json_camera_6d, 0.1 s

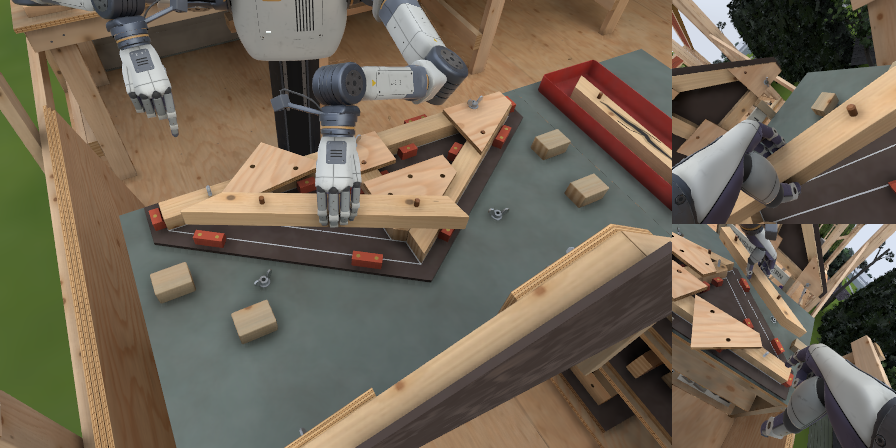R -339 -221 967, -2 60 80, 42 73 -54, 59, tips 15 -4 124, 15 97 126, 6 44 74, -10 41 66, -22 39 59. L -14 -28 885, -1 69 72, 3 -72 69, 45, tips 15 -14 125, 21 -74 126, 4 -74 126, -13 -75 122, -27 -76 109. Camera 817, 1 -60 -80
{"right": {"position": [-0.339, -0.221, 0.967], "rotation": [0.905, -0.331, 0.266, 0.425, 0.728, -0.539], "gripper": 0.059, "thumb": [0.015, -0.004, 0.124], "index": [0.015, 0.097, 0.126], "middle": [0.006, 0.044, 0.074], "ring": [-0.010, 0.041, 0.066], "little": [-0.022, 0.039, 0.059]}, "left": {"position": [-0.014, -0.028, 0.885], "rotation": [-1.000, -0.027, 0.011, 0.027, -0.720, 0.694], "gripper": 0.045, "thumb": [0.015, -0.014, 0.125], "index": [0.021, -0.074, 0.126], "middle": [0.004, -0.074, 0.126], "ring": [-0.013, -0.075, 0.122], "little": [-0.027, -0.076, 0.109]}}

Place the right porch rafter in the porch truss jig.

{"right": {"position": [-0.339, -0.221, 0.968], "rotation": [0.905, -0.332, 0.266, 0.425, 0.727, -0.539], "gripper": 0.060, "thumb": [0.015, -0.004, 0.124], "index": [0.015, 0.097, 0.126], "middle": [0.006, 0.043, 0.074], "ring": [-0.010, 0.041, 0.065], "little": [-0.021, 0.039, 0.059]}, "left": {"position": [-0.061, -0.028, 0.899], "rotation": [-0.993, -0.100, 0.060, 0.113, -0.714, 0.691], "gripper": 0.030, "thumb": [0.014, -0.041, 0.119], "index": [0.020, -0.060, 0.123], "middle": [0.004, -0.066, 0.124], "ring": [-0.013, -0.072, 0.121], "little": [-0.027, -0.076, 0.109]}}
